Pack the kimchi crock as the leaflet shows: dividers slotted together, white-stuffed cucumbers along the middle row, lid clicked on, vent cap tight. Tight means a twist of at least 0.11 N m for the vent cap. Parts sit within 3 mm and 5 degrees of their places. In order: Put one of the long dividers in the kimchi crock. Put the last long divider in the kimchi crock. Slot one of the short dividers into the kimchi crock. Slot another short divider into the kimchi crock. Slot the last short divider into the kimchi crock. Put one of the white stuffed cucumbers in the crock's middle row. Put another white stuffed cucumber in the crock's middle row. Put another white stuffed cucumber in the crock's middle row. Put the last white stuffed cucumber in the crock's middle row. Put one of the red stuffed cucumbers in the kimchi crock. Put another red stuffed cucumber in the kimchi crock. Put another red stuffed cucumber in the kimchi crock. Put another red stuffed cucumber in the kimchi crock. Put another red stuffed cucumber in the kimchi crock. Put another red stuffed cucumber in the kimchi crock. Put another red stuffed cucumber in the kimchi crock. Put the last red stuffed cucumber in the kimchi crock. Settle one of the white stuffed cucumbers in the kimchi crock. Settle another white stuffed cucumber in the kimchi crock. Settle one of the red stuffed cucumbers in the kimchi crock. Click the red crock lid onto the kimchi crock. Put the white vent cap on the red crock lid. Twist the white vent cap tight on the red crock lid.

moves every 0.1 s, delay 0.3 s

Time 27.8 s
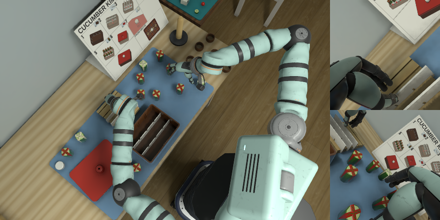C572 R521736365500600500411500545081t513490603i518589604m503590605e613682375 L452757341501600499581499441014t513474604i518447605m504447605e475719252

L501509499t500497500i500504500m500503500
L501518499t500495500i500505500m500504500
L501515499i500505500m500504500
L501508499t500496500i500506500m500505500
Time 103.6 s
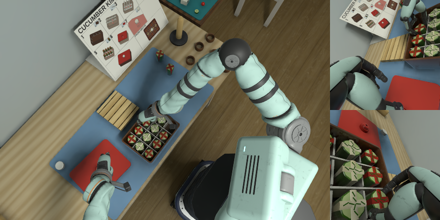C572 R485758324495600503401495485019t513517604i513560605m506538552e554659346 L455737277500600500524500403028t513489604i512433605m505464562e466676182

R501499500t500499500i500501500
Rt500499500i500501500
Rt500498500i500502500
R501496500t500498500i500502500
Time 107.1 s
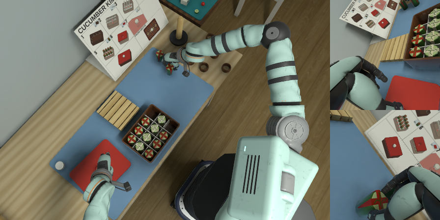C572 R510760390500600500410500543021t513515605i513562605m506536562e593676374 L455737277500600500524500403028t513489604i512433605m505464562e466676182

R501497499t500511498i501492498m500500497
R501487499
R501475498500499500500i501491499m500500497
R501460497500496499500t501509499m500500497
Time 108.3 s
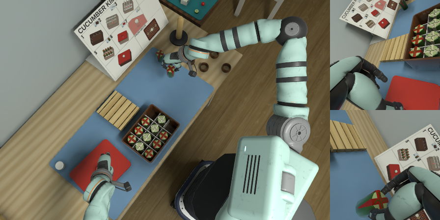C572 R510739373502600501403502522019t513517604i513560606m506537555e600665370 L455737277500600500524500403028t513489604i512433605m505464562e466676182

R501502438499487499500
R501502439499488499500
R501502443499490499500
R501501454499492499500e474495490
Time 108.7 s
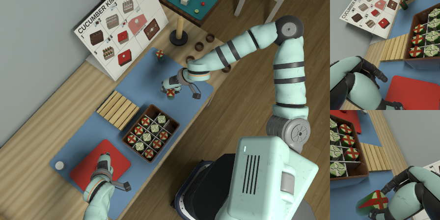C572 R510739351504600501400504505019t513517604i513560606m506538553e594661368 L455737277500600500524500403028t513489604i512433605m505464562e466676182

R501500468499495499500
R501500484
R502499495
hold
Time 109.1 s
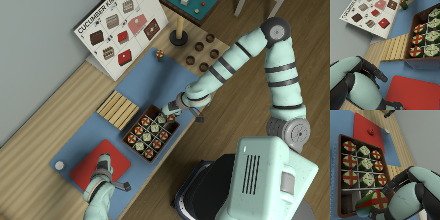C572 R510741324506600502401506487019t513517604i513560606m506538553e583659364 L455737277500600500524500403028t513489604i512433605m505464562e466676182

hold
hold
hold
R501510499500500501500
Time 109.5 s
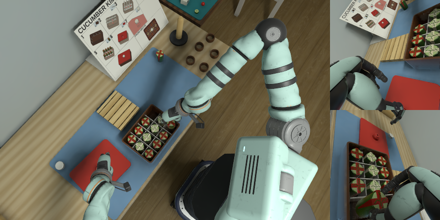C572 R510741320506600501401507485019t513517604i513560606m506538553e581658363 L455737277500600500524500403028t513489604i512433605m505464562e466677182

R501522499500501502500
R501529499500501502500
R501530500
R501525500
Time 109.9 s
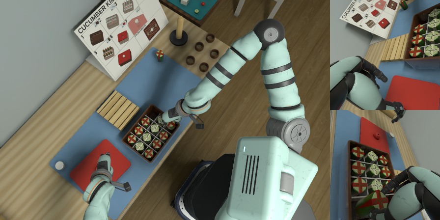C572 R510744319506600501401506485019t513517604i513560606m506538553e580660364 L455737277500600500524500403028t513489604i512433605m505464562e466677182

R501516500
R502507499
R502501499
hold
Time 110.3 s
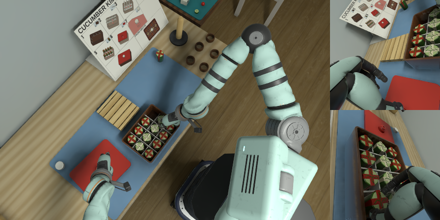C572 R510756319505600501401505486019t513517604i513560606m506538553e575670367 L455737277500600500524500403028t513489604i512433605m505464562e466677182

hold
hold
hold
hold
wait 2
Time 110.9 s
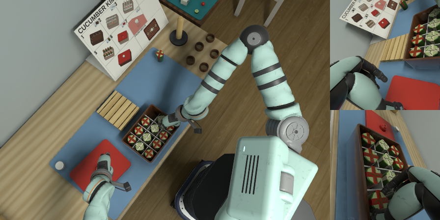C572 R510758319504600501401505486019t513517604i513560606m506538553e574672367 L455737277500600500524500403028t513489604i512433605m505464562e466677182

R502499501t501505499i500496499 L493506499t500501500i500499500
Rt499500500i500499500 L483514499
R501499500t500499500i500501500 L472523499
Rt500498500i500501500 L466531499500500500500
Rt500498500i500502500 L472535498
R501496500t500497500i500503500 L482534499
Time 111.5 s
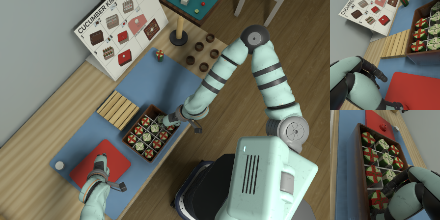C572 R511758320504600501401504486020t513516604i513561606m506538553e575672367 L450741277500600500524500403029t513489604i512432605m505464562e465678183

R501484501501502500500t500495500i500506500m500499503 L492529499
R501474506501506501500t500496500i500505500m500500505 L499522499
R498478527500513501500t500498500m500500505 L501511500
R495488550500519501500i500501500m500500505e521493504 L502503500
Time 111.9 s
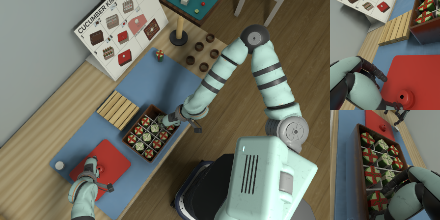C572 R510758320504600501401505486024t513514605i513563606m506538553e575671367 L439755276501600500523500403029t513490604i512432605m505464562e462686187

R493495562500522501500t500501500m500500504
R492499564500524501500m500499504
R493500564501526501500
R493500564501528501500
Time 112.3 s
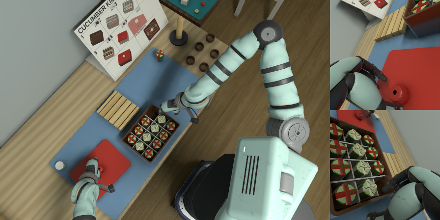C572 R509750331504600501400503504029t513511604i513567606m506537558e582666368 L438762276500600500524500403029t513490604i512432605m505464562e461689188

R493500564501528501500
R493501564501528501500
R492501564502527501500
R492501563502525501500
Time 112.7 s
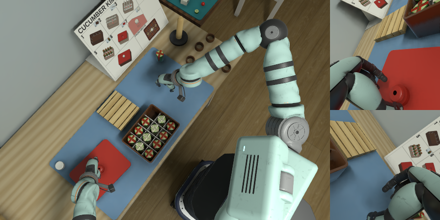C572 R504750363502600499412503547028t513511605i513567606m506536562e587668370 L438762276500600500524500403029t513490604i512432605m505464562e461689188

R493500563502523501500
R494502560502520501500
R496509543501513501500
R498515524501507501500
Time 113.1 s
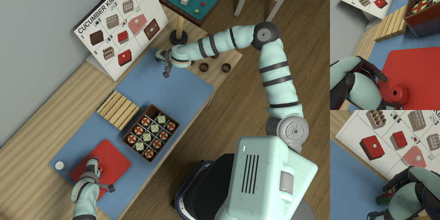C572 R500751391501600499436502577028t513511605i513567606m506536562e584672371 L438762276500600500524500403029t513490604i512432605m505464562e461689188

R499510510
hold
R501499499
hold
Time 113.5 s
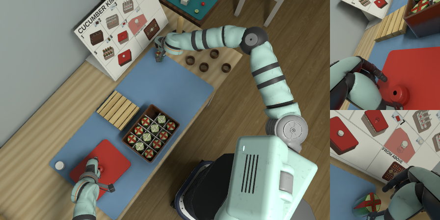C572 R498755407500600499450501587028t513511605i513567606m506536562e577679371 L438762276500600500524500403029t513490604i512432605m505464562e461689188

R501501500t500503500i500497500
R500508500t500505500i500495500
R500513499i500495500
R501509499t500505500i500494500
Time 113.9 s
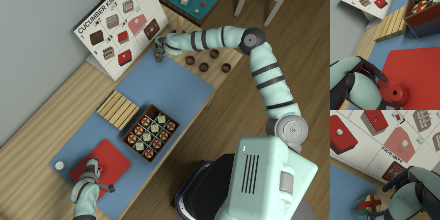C572 R498756408500600500450500587028t513512605i513567606m506536562e577680371 L438762276500600500524500403029t513490604i512432605m505464562e461689188

R502503499t500499500i500494500
Rt500501500i500497500
Rt500505499i500494499m500500499
Rt501511498i501492498m500500497
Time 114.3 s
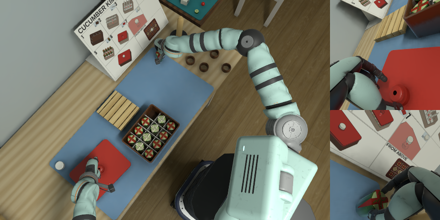C572 R498760408500600500450500587021t513516605i513563606m506536562e575682371 L438762276500600500524500403029t513490604i512432605m505464562e461689188

R501497499i501491498
R501486499t500512498i501490498m500500497
R501473499501501500500m500500497
R501458496501503500500
R500449490501505501500m500500497e502472491
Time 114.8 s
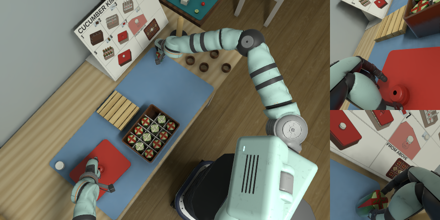C572 R498760407500600500450500587019t513517604i513560605m506536560e576682371 L438762276500600500524500403029t513490604i512432605m505464562e461689188

R499460471501507501500
R497477451501509500500
R496492441501509499500t501510499m500500497
R494499438501508500500
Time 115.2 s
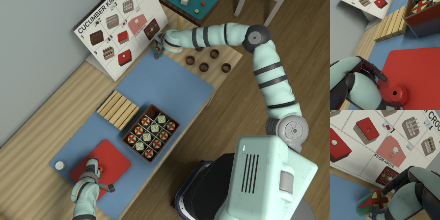C572 R498744406499600501454498589018t512518604i512560606m506536557e578673369 L438762276500600500524500403029t513490604i512432605m505464562e461689188

R495502438501508500500
R496502437501509500500
R496501437501509500500t501510498m500501499
R496501437501508500500
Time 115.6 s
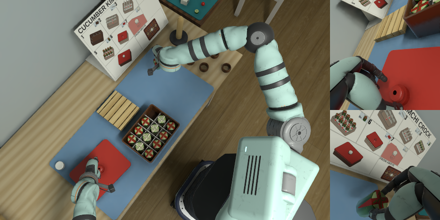C572 R496739382498600503466496594018t512517605i512560606m506536554e573663363 L438762276500600500524500403029t513490604i512432605m505464562e461689188

R496502438501507500500
R496502441500506500500
R497501453500504500500
R498500468500503500500
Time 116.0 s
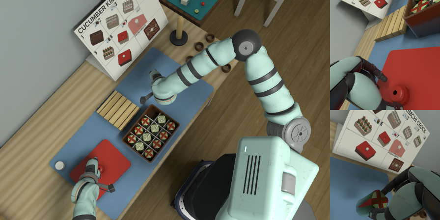C572 R494740355498600506478494597018t512518605i512560606m506537553e561659352 L438762276500600500524500403029t513490604i512432605m505464562e461689188

R500500484t501508498i502491498
Rt500505499i501494499m500500501
Rt501504499i501495499m500500502
Rm500500503
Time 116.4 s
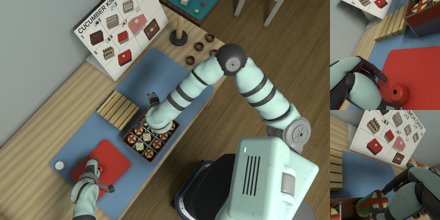C572 R492741335498600507485492599018t513518605i512560606m506537553e550658341 L438762276500600500524500403029t513490604i512432605m505464562e461689188

R502500500
R501509499m500500502
R501520500
R501528501
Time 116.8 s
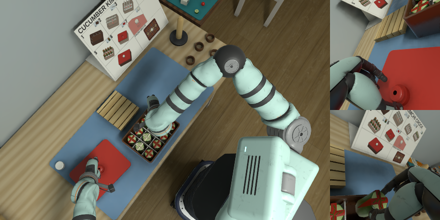C572 R492741334499600507485493599020t513516605i513560605m506537554e550659340 L438762276500600500524500403029t513490604i512432605m505464562e461689188

R502530500499500500500
R502525500t500506499
R502517500500500500500t500507499i501494499
R502507500t500508499i501493499
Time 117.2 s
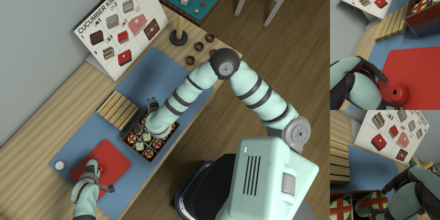C572 R492750334499600507485493599020t513516604i513560605m506537556e547664341 L438762276500600500524500403029t513490604i512432605m505464562e461689188

Rm500500499
R501499500t500507499
R501499500t500505499i500494499
Rt500503499i500496499
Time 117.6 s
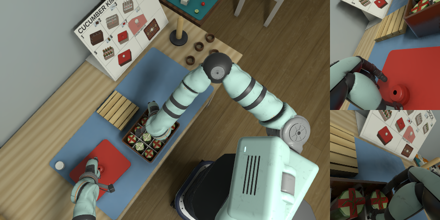C572 R492758334499600507485493599019t513517604i513560605m506537556e544669341 L438762276500600500524500403029t513490604i512432605m505464562e461689188

Rt500501500i500499500
Rt500499500i500501500
Ri500501500
Rt500498500i500502500
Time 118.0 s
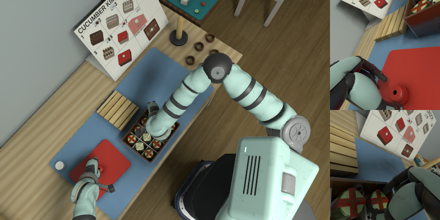C572 R492758334499600507485493599019t513517604i513560606m506537555e544669341 L438762276500600500524500403029t513490604i512432605m505464562e461689188

Rt500498500i500502500
Rt500494500i500506500m500500502
Ri500505500m500499504
R501499500m500500505
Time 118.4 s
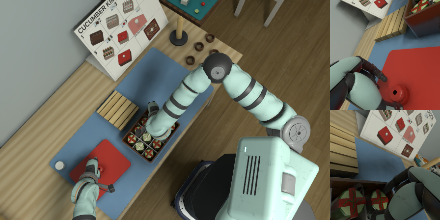C572 R492758334499600507485493599022t513515604i513562606m506537555e544669341 L438762276500600500524500403029t513490604i512432605m505464562e461689188

Rt501495500m500500505
Rt501494500
Ri500504499
Rt501493500
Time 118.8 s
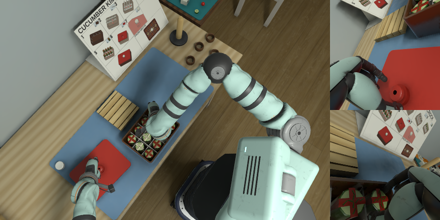C572 R492758333499600507485493599025t512513604i513565606m506536559e544669341 L438762276500600500524500403029t513490604i512432605m505464562e461689188

Rt502493501i500505500
Ri500506500
hold
Ri500505500
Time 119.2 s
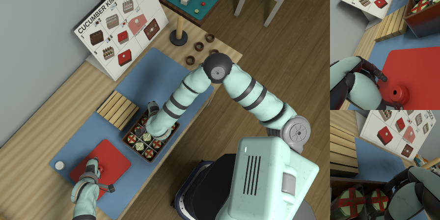C572 R492758334499600507485493599025t512513604i513565605m506537562e544669341 L438762276500600500524500403029t513490604i512432605m505464562e461689188

hold
R501497501500499500500t500499500
R502487502500497500500
R504475505500493500500t500502499i500505500
R516470519499482500500t500504499
